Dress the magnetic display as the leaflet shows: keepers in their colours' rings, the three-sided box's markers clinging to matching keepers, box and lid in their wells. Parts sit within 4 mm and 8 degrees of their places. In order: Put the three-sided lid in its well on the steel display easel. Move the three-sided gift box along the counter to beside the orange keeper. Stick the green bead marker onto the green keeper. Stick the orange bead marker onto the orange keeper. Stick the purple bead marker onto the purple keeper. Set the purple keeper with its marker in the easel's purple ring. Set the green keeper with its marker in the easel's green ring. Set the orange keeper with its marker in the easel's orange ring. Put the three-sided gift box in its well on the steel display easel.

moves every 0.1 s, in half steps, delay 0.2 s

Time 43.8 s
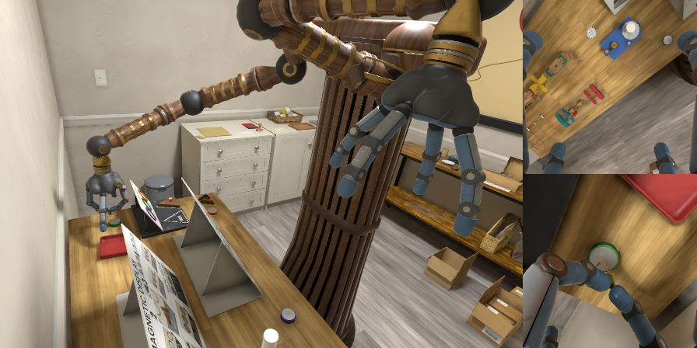C525 R359675500501600500404501472005t500488663i627500671m500512663r374500671e431571569 L554547350482598489444499583195t500610679i610500679m500390679r390500679e499487435

R503502500
R506514499
R508526499
R510530500
R507526500
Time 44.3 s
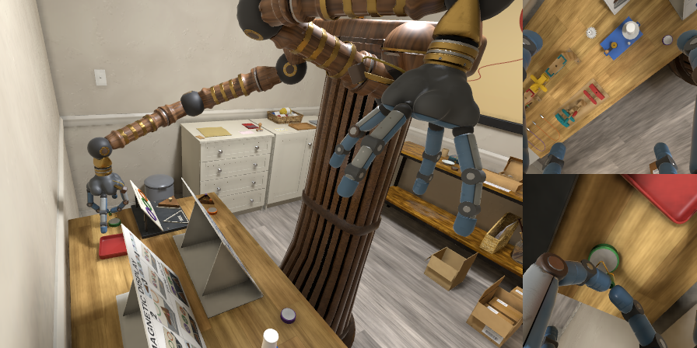C525 R360679500501600500404500472005t500488663i627500671m500512663r374500671e432573568 L554547350482598489444499583195t500610679i610500679m500390679r390500679e499487435

R506520499
R503514500
R503506500
hold
R504500501
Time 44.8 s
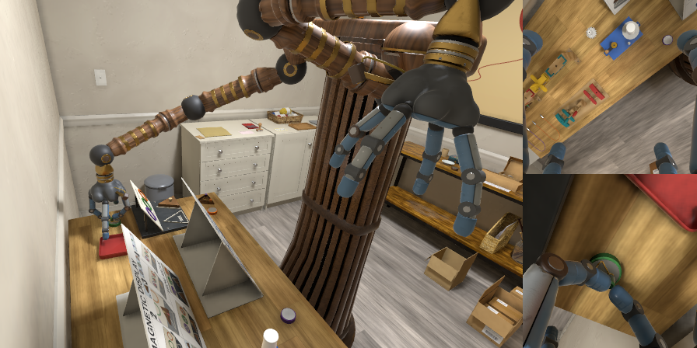C525 R360684500500600500404500472005t500488663i627500671m500512663r374500671e433576566 L554547350482598489444499583195t500610679i610500679m500390679r390500679e499487435

hold
Rt500502499m500497498
Rt500501499m500499499
Rt500499500m500501500
Rt500498500
Rt500497500m500502500
Rt500497500m500503500
Rt500495500i503500498m500506500r496500498
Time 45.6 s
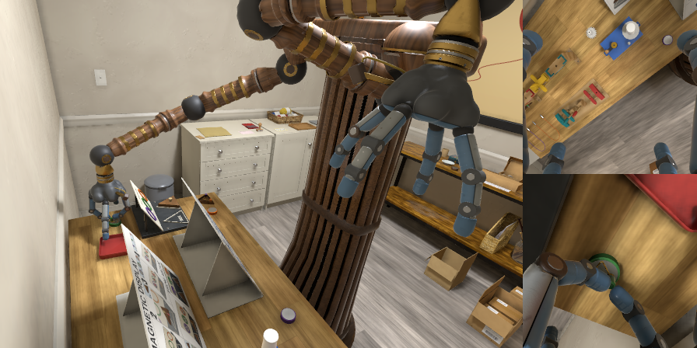C525 R361685500500600500404500472007t500487663i627500671m500513663r374500671e433576566 L554547350482598489444499583195t500610679i610500679m500390679r390500679e499487435

Rt500492500i511500493m500508500r489500493
Ri514500491r487500491
Ri511500492r488500491
R503496500i507500494r491500493
Ri505500496r494500495
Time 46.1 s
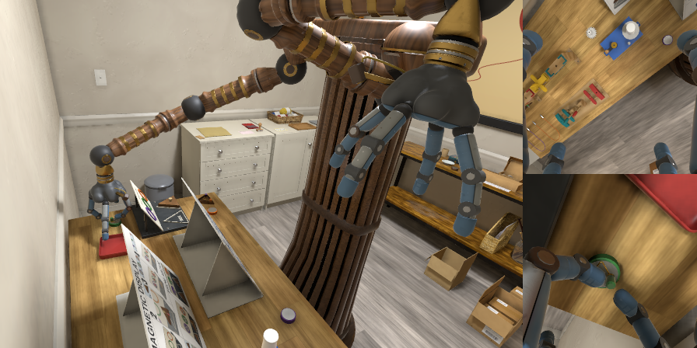C525 R361685500500600500404500472023t500478663i637500665m500521662r364500666e433576566 L554547350482598489444499583195t500610679i610500679m500390679r390500679e499487435

hold
hold
R504490501r499500499
R504466501
R504438501i500500499e486472515
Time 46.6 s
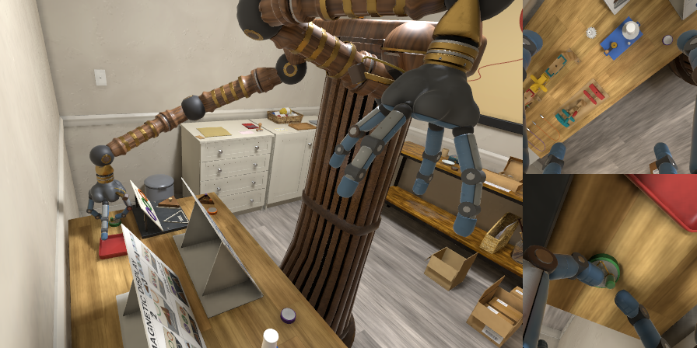C525 R361685500500600500404500472026t500477663i646500658m500522663r355500658e433576566 L554547350482598489444499583195t500610679i610500679m500390679r390500679e499487435

R506408505501502498500e483458527
R512390511i501500499e481450538
R525388523499504494500
R540394540498508489500
R552402551499510484500
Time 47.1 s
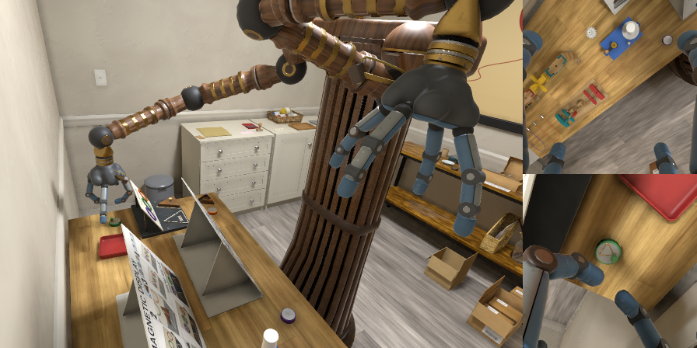C525 R363661503501600500403501474026t500477663i646500657m500522663r354500657e430565580 L554547349482598489444499583195t500610679i610500679m500390679r390500679e499487435

R559410559499512484500e508470570
R568426566500514487500e518478580
R578444573502514491500e530490590
R587470577500514497500e544504598
R593490579499514502500e558516600
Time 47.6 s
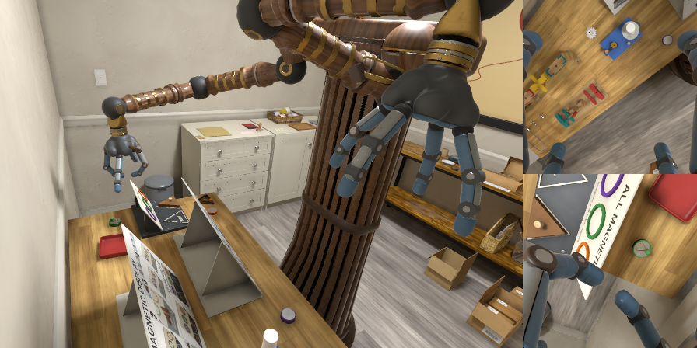C525 R378641517510600498402509484026t500477663i646500657m500522663r354500657e433559599 L554547350482598489444499583195t500610679i610500679m500390679r390500679e499487435

R594510578500514507500e569524599
R594526575500514510500e578530593
R595536570500514510500e584534585
R597540564500512510500e587534574
R600544557500514507500e587532564
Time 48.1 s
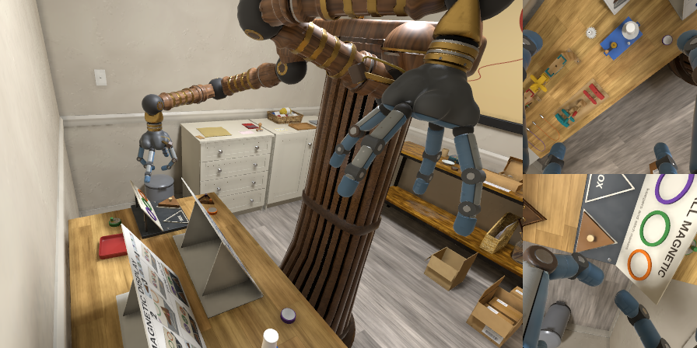C525 R404643540501600497400501499026t500477663i646500657m500522663r354500657e457566632 L554547350482598489444499583195t500610679i610500679m500390679r390500679e499487434

R600546550500514503500
R602548544503514500500
R603550536504516498500e567522535
R603554529502516497500e532476534
R600556527504514495500e503450530
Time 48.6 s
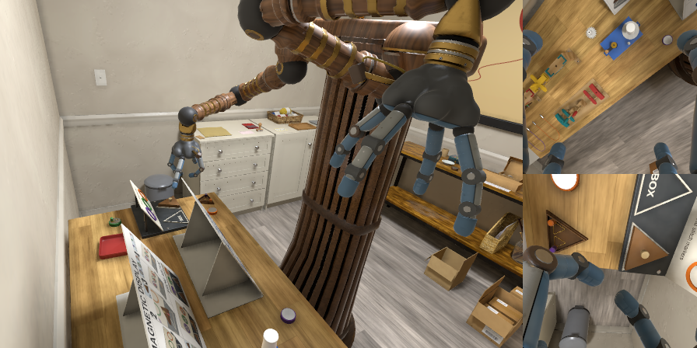C525 R428655552496600497401497511026t500477663i646500657m500522663r354500657e477573645 L554547350482598489444499583195t500610679i610500679m500390679r390500679e499487434

R594562525503514492500e492456517
R580568520502512494500e490472507
R552562514502508497500e479484494
R525550506e483500490
R509528502
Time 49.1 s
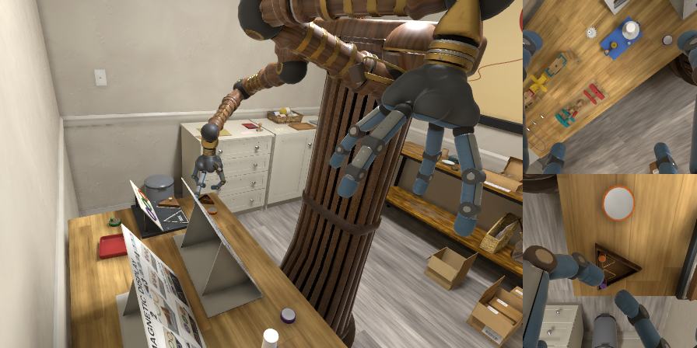C525 R452672559499600500403499523026t500477663i646500657m500522663r354500657e481565652 L554547350482598489444499583195t500610679i610500679m500390679r390500679e499487434

hold
hold
hold
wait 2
R501498498
hold
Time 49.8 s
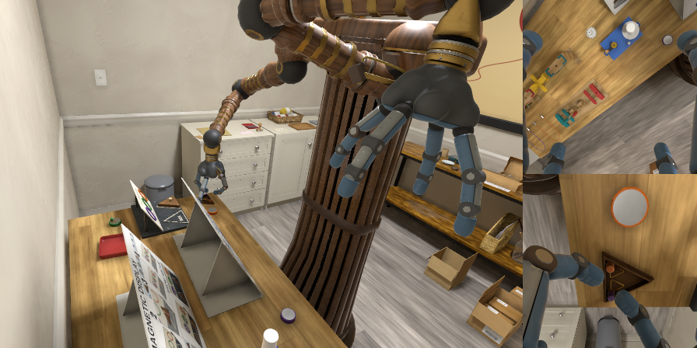C525 R454678559500600500403500524026t500477663i646500657m500522663r354500657e480566651 L554547350482598489444499583195t500610679i610500679m500390679r390500679e499487434

hold
hold
R503520500m500499500
R502540501t500502499i495500504m500496498r504500504
R502542501t500501500i500500501m500499500r500500501
R502534501t500502499i497500502m500497498r503500503
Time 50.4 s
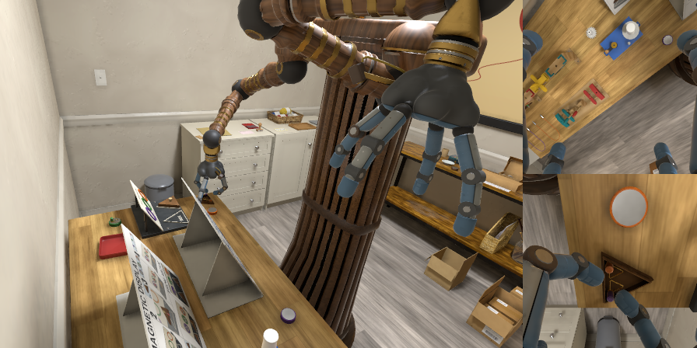C525 R454679559500600500403500524026t500477663i646500657m500522663r354500657e480567650 L554547350482598489444499583195t500610679i610500679m500390679r390500679e499487434

R504518498t500501501i503500498m500501501r499500499
R503504500t500501500i501500499m500499500r499500499
Rt500501499i494500505m500497499r502500502
Rt500500501i500500499m500501501r497500497
Rt500502501i505500495m500499501r497500497
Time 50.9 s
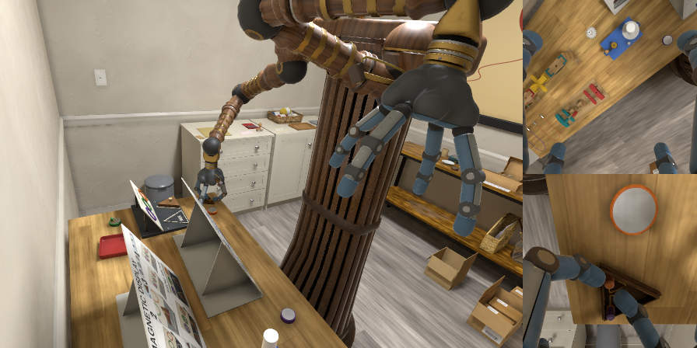C525 R454687559500600500403500524021t500479663i646500658m500520662r356500660e480571649 L554547350482598489444499583195t500610679i610500679m500390679r390500679e499487434

Rt500504501m500497501
Rt500505500
Rt500505500m500495500
Rt500505500m500495500
Rt500505500m500495500
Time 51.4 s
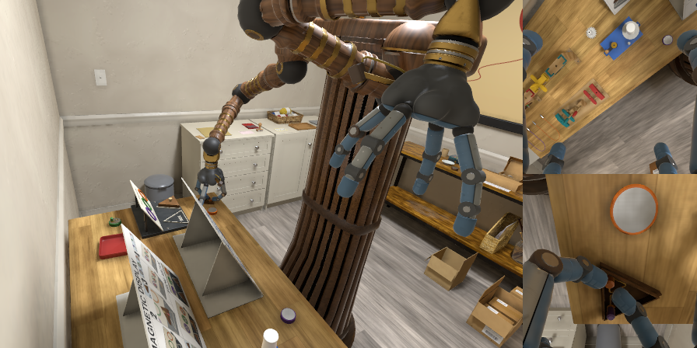C525 R454687559500600500403500524013t500484663i640500663m500516663r358500661e481571649 L554547350482598489444499583195t500610679i610500679m500390679r390500679e499487435

Rt500505500m500495500
Rt500501500m500499500
Rt500502497i505500496m500496496r498500498
Ri501500499m500495495r502500501
Rt500504497i498500502m500494496r504500503
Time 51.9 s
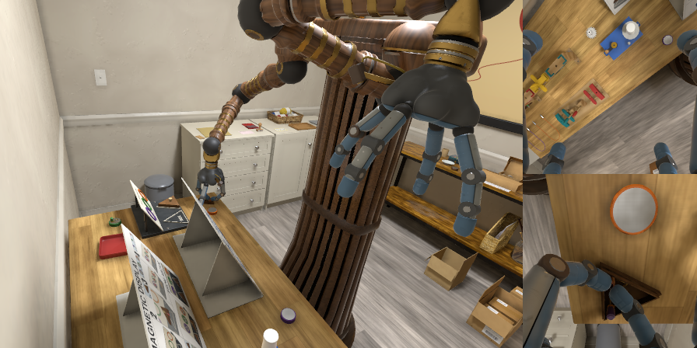C525 R454687559500600500403500524005t500489664i640500663m500513664r358500661e480571649 L554547350482598489444499583195t500610679i610500679m500390679r390500679e499487434

Ri496500503r503500502
Ri497500502m500495497r501500500
Ri498500502
Ri495500503m500494496r497500498
R503494500
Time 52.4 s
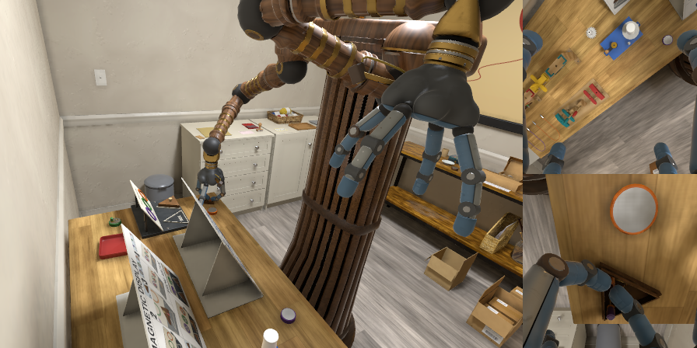C525 R454687559500600500403500524005t500488664i637500665m500513664r368500669e481571649 L554547350482598489444499583195t500610679i610500679m500390679r390500679e499487434

R503472500
R502448497500502500500i495500503
R507444478506514502500e478498486
R512452454515530504500
R520470443515542506500
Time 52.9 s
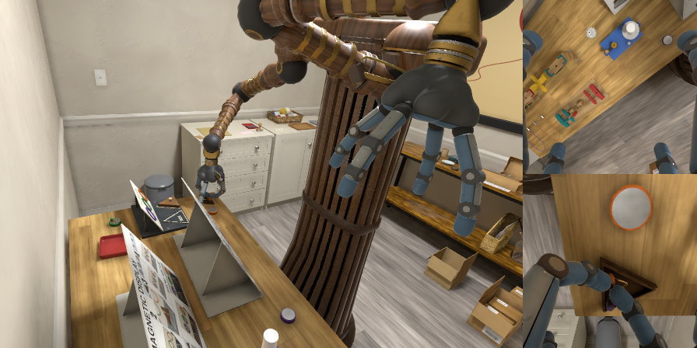C525 R454680559500600501403500526005t500488664i630500670m500513664r365500667e479569649 L554547350482598489444499583195t500610679i610500679m500390679r390500679e499487434

R527486443510548507500
R531486448502550507500
R530480450495550504500e507546473
R519478452487546500500e496520482
R503484452484540498500e506524485
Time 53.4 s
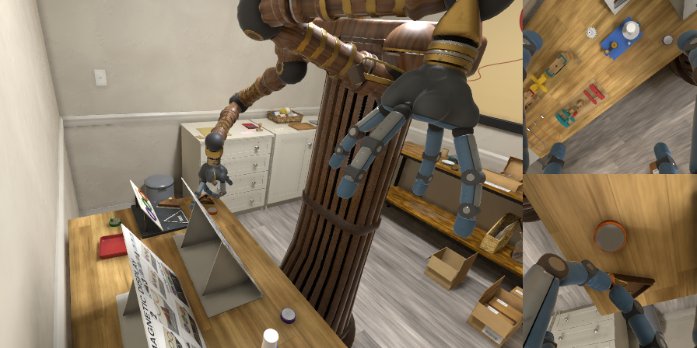C525 R458674546498600509420493559005t500488664i628500671m500513664r365500667e479583640 L554547349482598489444499583195t500610679i610500679m500390679r390500679e499487435

R498508466490526497500e517530488
R500530483494512498500e514524488
R502524494
R503508500
hold
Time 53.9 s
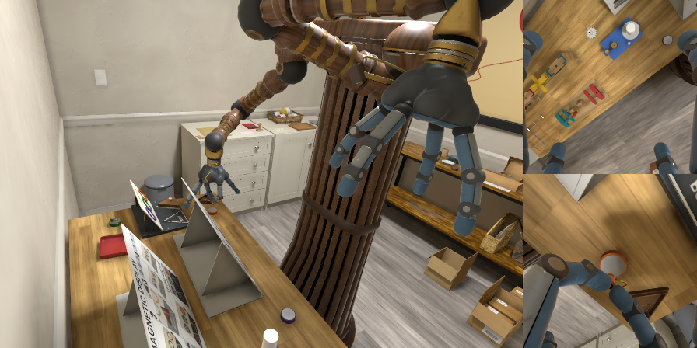C525 R460675535501600500442500581005t500488664i628500671m500513664r365500667e482590636 L554547350482598489444499583195t500610679i610500679m500390679r390500679e499487435

hold
R505514504
R506530505
R505532504
R504526501500498503500
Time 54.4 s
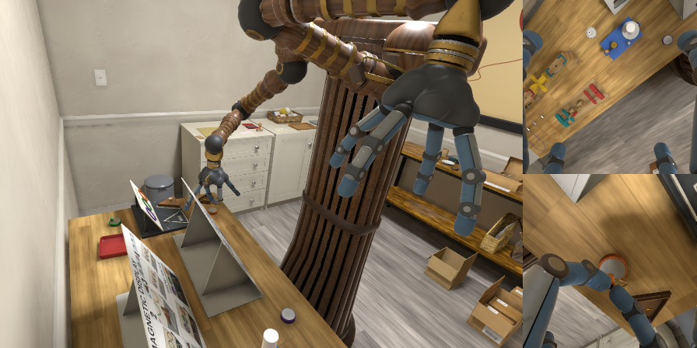C525 R460678536501600500441501581005t500488664i628500671m500513664r365500667e483591636 L554547350482598489444499583195t500610679i610500679m500390679r390500679e499487435

R503520500
R503516500
hold
hold
hold
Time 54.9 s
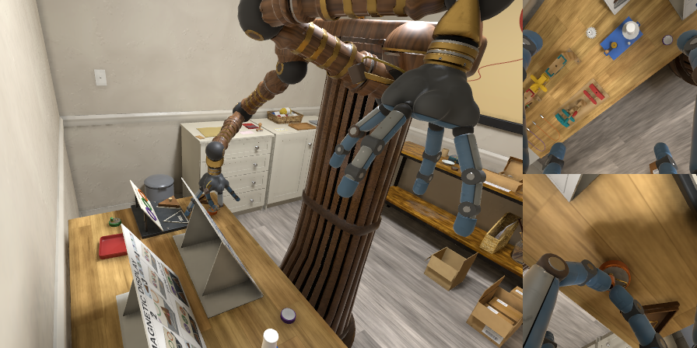C525 R461684536500600500441500580005t500488664i628500671m500513664r365500667e484593636 L554547350482598489444499583195t500610679i610500679m500390679r390500679e499487435

Rt500503498i499500501m500495497
Rt500501499i499500500m500498499
Rt500499500i500500499m500501500
Rt500498500i501500499m500502500
Rt500498500m500503500
Rt500494500i508500495m500506500r495500496
Rt500491499i511500493m500509499r493500494
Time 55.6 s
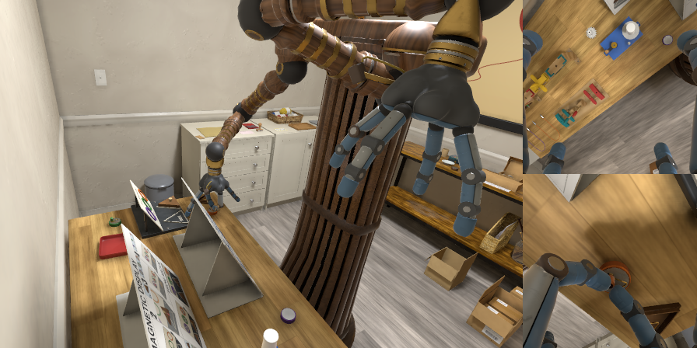C525 R461684536500600500441500580006t500487664i627500671m500513664r365500667e484593636 L554547350482598489444499583195t500610679i610500679m500390679r390500679e499487435

Ri512500492r494500495
Ri510500493r492500493
Ri507500494r492500493
Rr495500496
Ri502500498r495500496
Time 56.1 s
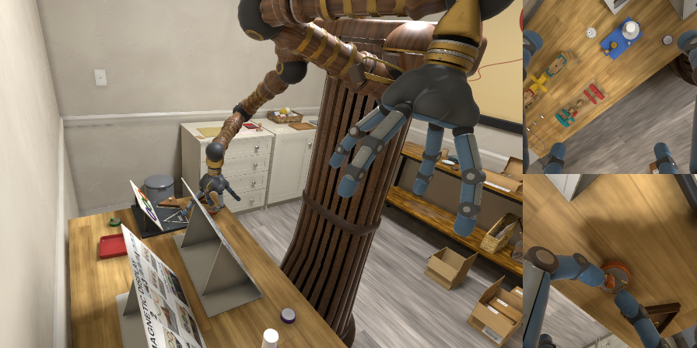C525 R461684536500600500441500580025t500478663i641500662m500522663r361500663e484593636 L554547350482598489444499583195t500610679i610500679m500390679r390500679e499487435

Rr497500497
Ri501500499
R503492500r498500498
R503472500r496500496
R501450506500502500500
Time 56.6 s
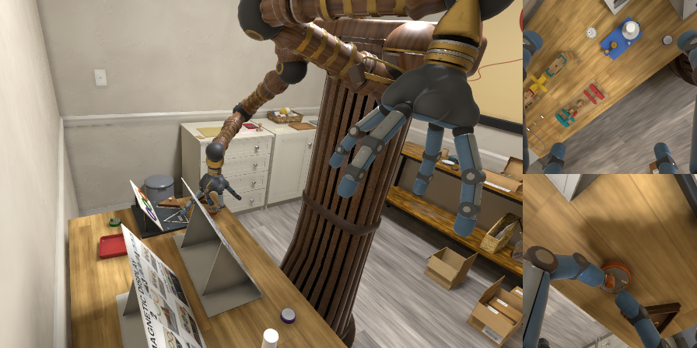C525 R461684536500600500441500580026t500478663i645500658m500523663r357500660e484593636 L554547350482598489444499583195t500610679i610500679m500390679r390500679e499487435

R498440533496508502500
R493442562492514504500e542450564
R488462586494520508500e547428577
R482482598496526512500e530404574
R470492595498534506500e497392558
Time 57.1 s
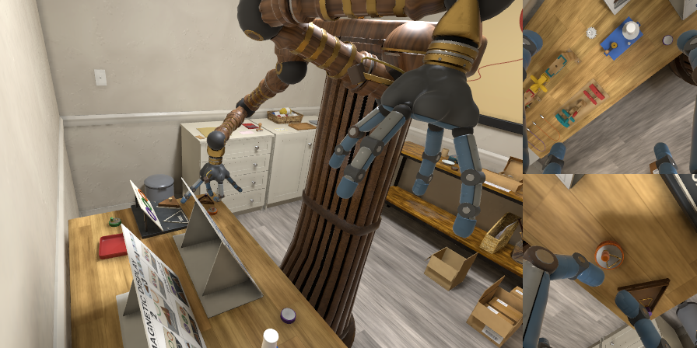C525 R459671545497600497447501585026t500478663i646500658m500523663r357500660e491581649 L554547349482598489444499583195t500610679i610500679m500390679r390500679e499487435

R458492583501542498500e481410536
R453504567504546491500e489458514
R459522552505542486500e498500499
R473534533503526490500e499518492
R492540514501512496500
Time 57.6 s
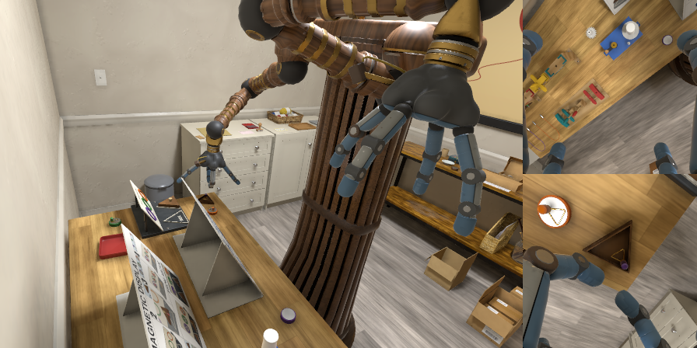C525 R449671568496600499481500598026t500478663i646500658m500523663r357500660e492565657 L554547349482598489444499583195t500610679i610500679m500390679r390500679e499487434

R500526503
hold
hold
hold
R503508500502510501500t500502500m500498500r497500497
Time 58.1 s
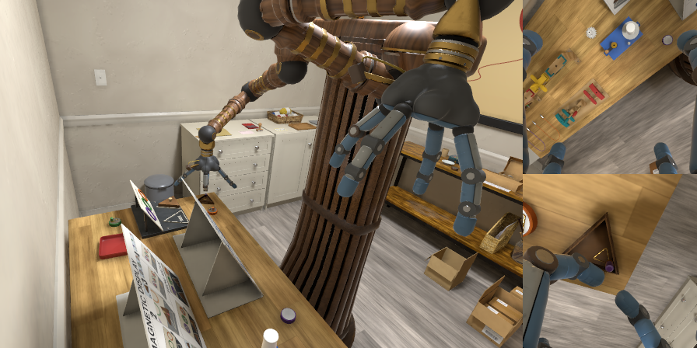C525 R446677571500600500489500599026t500478663i646500658m500523663r357500660e492568656 L554547350482598489444499583195t500610679i610500679m500390679r390500679e499487434

R503518500502520501500t500501499i499500501m500498499r498500498
R502526497500522500500t500502499i495500505m500496498r501500501
R501532498500520500500t500501500i501500500m500499500r497500497
R504534498500512500500t500502499i497500503m500497498r498500498e502524487
R503528500t500499501i502500498m500501501r496500496
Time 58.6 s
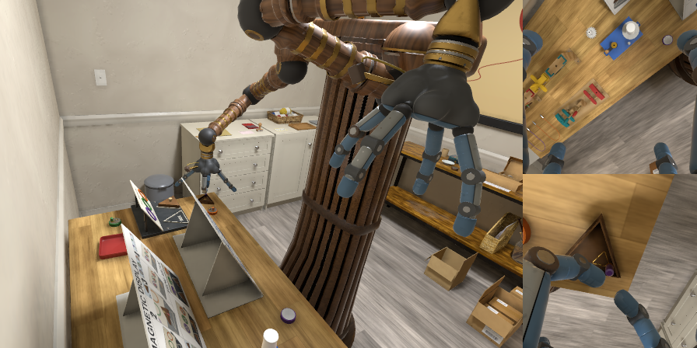C525 R446681571500600500501500600022t500479662i645500659m500521662r358500662e495573655 L554547350482598489444499583195t500610679i610500679m500390679r390500679e499487434

R501516498t500499501
hold
Ri503500497r497500497
hold
Rt500503500m500498500r495500495
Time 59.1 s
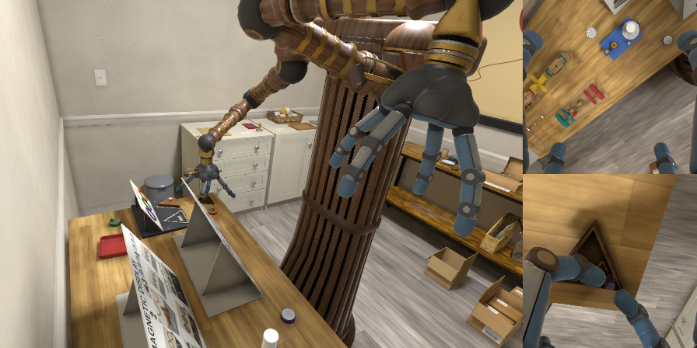C525 R446688571500600500506500600022t500479663i643500660m500521662r360500663e495577653 L554547350482598489444499583195t500610679i610500679m500390679r390500679e499487434

R503496500t500505500m500496500
Rt500505500i503500497m500496500
Rt500505500m500495500
Rt500505500m500495500
Rt500505500m500495500
Rt500505500m500495500
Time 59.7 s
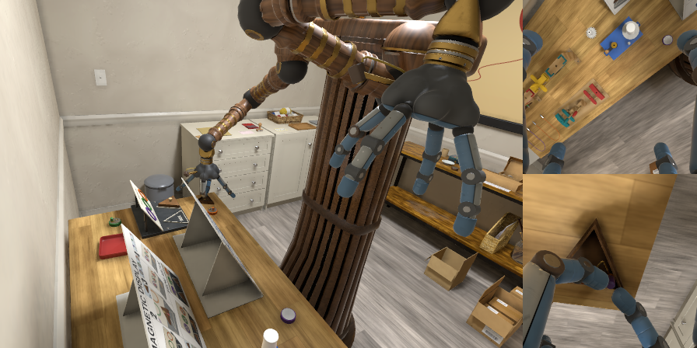C525 R446687571500600500506500600012t500485663i643500661m500517663r360500663e495577653 L554547350482598489444499583195t500610679i610500679m500390679r390500679e499487434

Rt500502500m500498500
Rt500501498i502500498m500497497r495500496
Rt500502497i499500501m500495496r499500499
Rt500504497i497500503m500494496r502500502
Rt500504498i496500503m500495497r504500503
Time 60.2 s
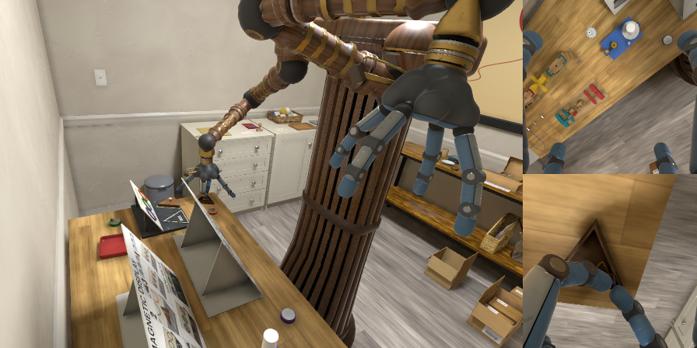C525 R446687571500600500506500600005t500489664i642500661m500513664r359500662e495576653 L554547350482598489444499583195t500610679i610500679m500390679r390500679e499487434

Ri496500503r503500502
Ri496500503r502500502
Ri495500503r505500503
R503494502
R504468501i496500503m500494496r504500503
R504442498500496500500i494500503r505500503
